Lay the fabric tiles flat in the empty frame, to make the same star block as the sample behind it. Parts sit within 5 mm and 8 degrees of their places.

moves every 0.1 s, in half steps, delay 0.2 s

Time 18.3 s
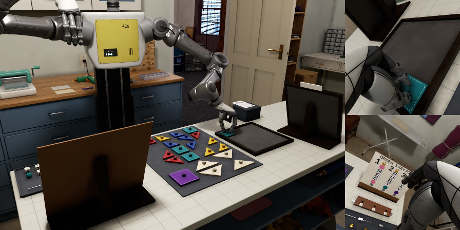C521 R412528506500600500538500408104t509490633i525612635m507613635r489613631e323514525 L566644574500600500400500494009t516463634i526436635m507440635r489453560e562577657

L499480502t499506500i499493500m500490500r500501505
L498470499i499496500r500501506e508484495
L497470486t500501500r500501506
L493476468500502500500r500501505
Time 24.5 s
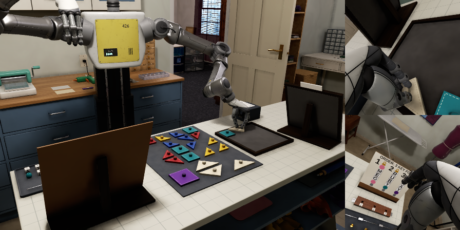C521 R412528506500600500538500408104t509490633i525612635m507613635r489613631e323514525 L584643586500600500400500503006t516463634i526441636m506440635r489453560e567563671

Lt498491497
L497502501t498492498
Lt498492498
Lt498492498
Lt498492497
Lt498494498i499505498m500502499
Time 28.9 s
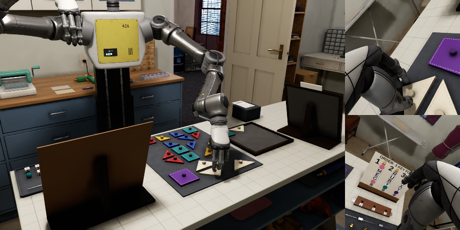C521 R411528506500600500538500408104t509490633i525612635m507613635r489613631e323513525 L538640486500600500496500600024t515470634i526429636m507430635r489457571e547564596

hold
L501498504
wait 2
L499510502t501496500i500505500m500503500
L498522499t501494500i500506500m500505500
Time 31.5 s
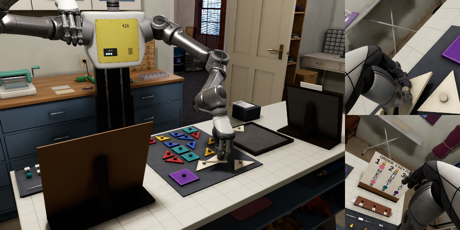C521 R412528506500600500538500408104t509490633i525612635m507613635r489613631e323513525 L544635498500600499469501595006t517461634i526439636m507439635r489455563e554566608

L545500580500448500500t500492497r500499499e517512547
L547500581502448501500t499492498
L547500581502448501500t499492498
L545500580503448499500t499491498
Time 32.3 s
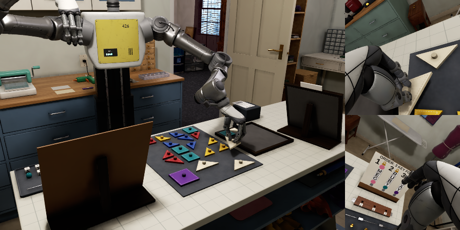C521 R412528506500600500538500408104t509490633i525612635m507613635r489613631e323514525 L565635532500600499411500546006t517461634i526439636m507439635r489453560e562571631

L540508572503454499500t499492498e500510523
L533510561503462499500t499492497e498510516
L521512542502472501500t499491497e497510509
L514510526502482501500t499491497
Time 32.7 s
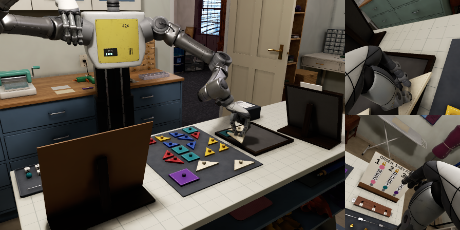C521 R412528506500600500538500408104t509490633i525612635m507613635r489613631e323513525 L574636548500600499401500511006t517461634i526439636m507439635r489453560e563572639

L506504513t498493498i499505498m500502499
L501500504501498498500t498494499r500500501
Lt498494499i499504499r500501502
Lt498494498m500501499
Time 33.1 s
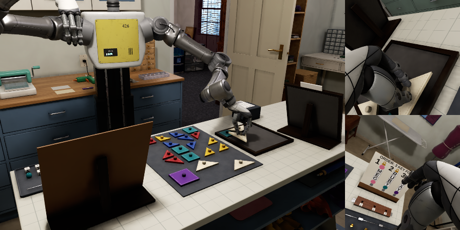C521 R412528506500600500538500408104t509490633i525612635m507613635r489613631e323513525 L578638554500600500400500496006t517461634i526439636m507439635r489453560e563573642

Lt498493498
Lt498494498r500500501
Lt498494498
L497498501t498494498
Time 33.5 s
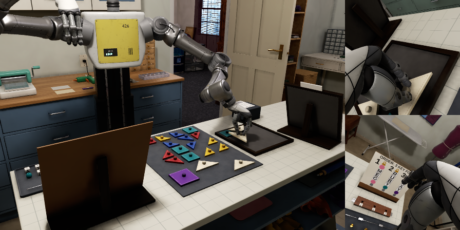C521 R412528506500600500538500408104t509490633i525612635m507613635r489613631e323513525 L578638554501600500400501496006t517462634i526439636m507439635r489454562e563574641

Lt498494498
Lt498494498i499505498
Lt498494498
Lt498494498
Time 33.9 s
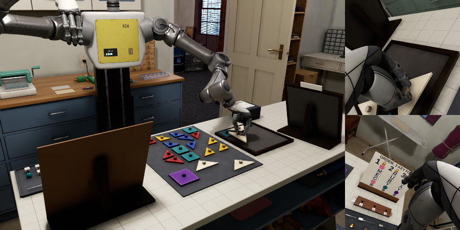C521 R412528506500600500538500408104t509490633i525612635m507613635r489613631e323513525 L578638554501600500400501496006t517462634i526439636m507439635r489454563e563574641

L497504501t498494499
L496516499500498500500t498493499
L496524499t498493498
L497522501t498493498
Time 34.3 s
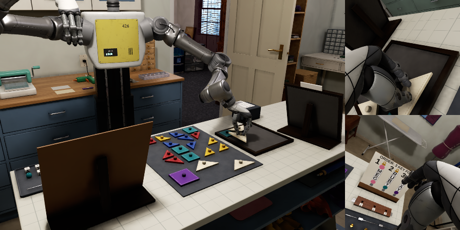C521 R412528506500600500538500408104t509490633i525612635m507613635r489613631e323513525 L578638554501600500400501496006t516462634i526439635m507439635r489454563e562574641

L497514503t498493498
L495508502t497493498r500500499
L495504502t497493498
L497504503t497493498
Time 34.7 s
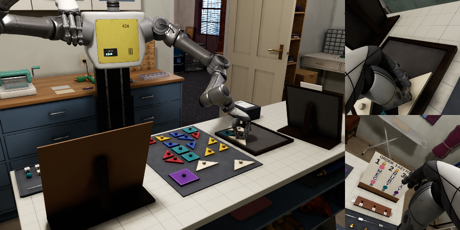C521 R412528506500600500538500408104t509490633i525612635m507613635r489613631e323513525 L577643554500600500400500495006t517462635i526439636m507439635r489454563e561576640

L497502501t497492497
Lt497493497m500502499
Lt497492497i499506498m500503499r500500499
Lt497492498r500499499
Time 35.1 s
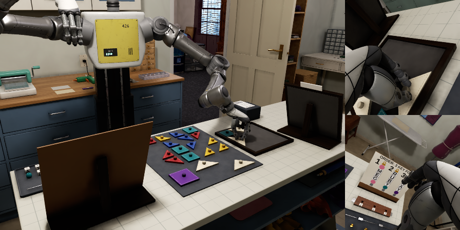C521 R412528506500600500538500408104t509490633i525612635m507613635r489613631e323513525 L577644554500600500400500495006t517461634i526439636m507438635r489454562e560577640

Lt497492498
Lt498496499i499503499m500501500
L499498502t500500499i499500500m500500499r500501501
Lt500501500i500499500m500499500
Lt500501500i500499500
Lt500501500i500499500m500499500
Lt500501500i500498500m500498500
L499496502t499505500i500494500m500494500
L499492502t499507500i500490499m500492500r500501504
L499484502t499505500i500493500r500501506
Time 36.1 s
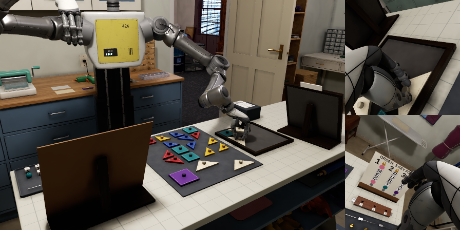C521 R412528506500600500538500408104t509490633i525612635m507613635r489613631e323513525 L577644554500600500400500495010t516463634i526437636m507437635r489454562e560577640

L497474501i500497500r500502507
L489470500499504502500r500501505
L475474497500510500500m500500501r500501503e507486498
L453480495500520500500r500500502
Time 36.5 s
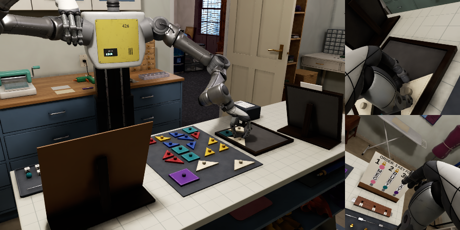C521 R412528506500600500538500408104t509490633i525612635m507613635r489613631e323513525 L577641554500600500400500495024t515469634i526428635m507429635r489456568e561576641

L426484492500530500500
L403490490500540500500
L385496488500550500500e496506492
L375500486502554501500e494508487
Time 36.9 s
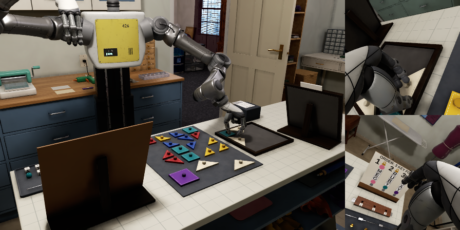C521 R412528506500600500538500408104t509490633i525612635m507613635r489613631e323513525 L567637553500600500400500510024t515469634i526429635m507429636r489457571e562574642

L375498486501554503500e490512481
L376498484499554502500e487512476
L374500484499554502500e485514471
L373500485499554502500e483514466
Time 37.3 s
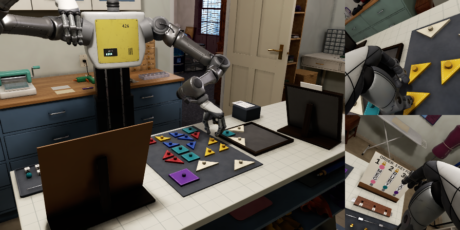C521 R412528506500600500538500408104t509490633i525612635m507613635r489613631e323513525 L541636549501600500412501547024t515469634i526429635m507429636r489457571e561577639

L373502485501554503500e480516461
L383506487499550502500e478516460
L398512488499544502500e479514465
L422514491499536502500
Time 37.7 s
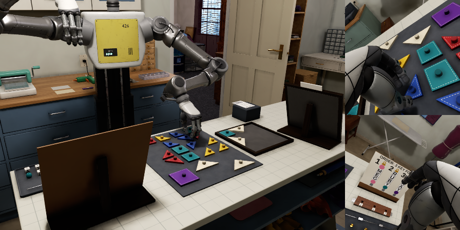C521 R412528506500600500538500408104t509490633i525612635m507613635r489613631e323513525 L513637546501600500437500578024t515469634i526429635m507429636r489457571e557580632

L449514494499524502500
L473512499499512502500
L489506500
hold
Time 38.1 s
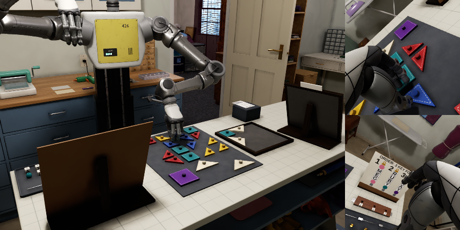C521 R411528506500600500538500408104t509490633i525612635m507613635r489613631e323513525 L496640544501600500460500592024t515469634i526429635m507429636r489457571e552583626

L501498503
hold
L502506501t501497500i500504500m500504500
L503518499t501495500i500505500m500506500
L502522501i500505500m500506500
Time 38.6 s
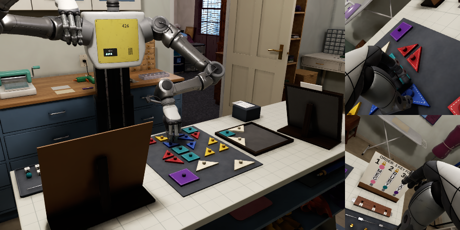C521 R412528506500600500538500408104t509490633i525612635m507613635r489613631e323513525 L495640543500600500462500592024t515469634i526429635m507429636r489457571e552583626

L501516503t501496500i499505500m500506500
L501508503t501496500i500505500m500506500
Lt501496500i500505500m500506499
Lt501496500i500506500m500506499
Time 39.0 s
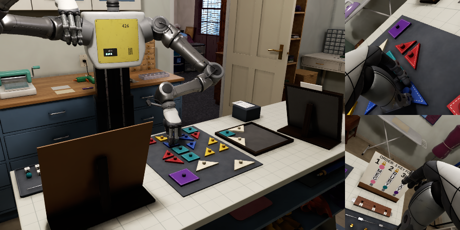C521 R411528506500600500538500408104t509490633i525612635m507613635r489613631e323513525 L495644543500600500462500592013t516464634i526435636m507436636r489457571e551585627

L499500502t500498499i499502499m500502499
Lt501494498i499503499m500503499r500500498
Lt501491497i499503498m500503498r500500497
Lt501491497r500500497
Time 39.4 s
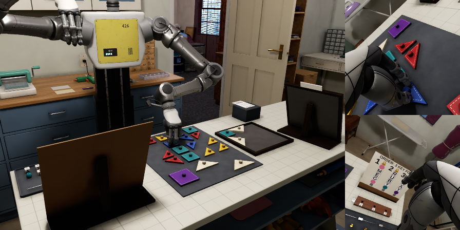C521 R411528506500600500538500408104t509490633i525612635m507613635r489613631e323513525 L495645543500600500462500592007t516463635i526439636m507440636r489457571e551585627

Lt501491497i499505498m499504498r500500497
L499492502t501491497r500500497
L499478502t501492498r500500497
L509466503e515478493
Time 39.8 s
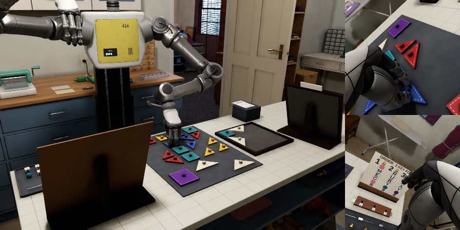C521 R412528506500600500538500408104t509490633i525612635m507613635r489613631e323513525 L495645543500600500462500592006t517462634i526438635m507440635r489456568e551585627

L522462510t500493499r500499497
L542464520t500494499i499504499m501502499
L564472528t500494498
L585482535t500494498r500499499e548446560
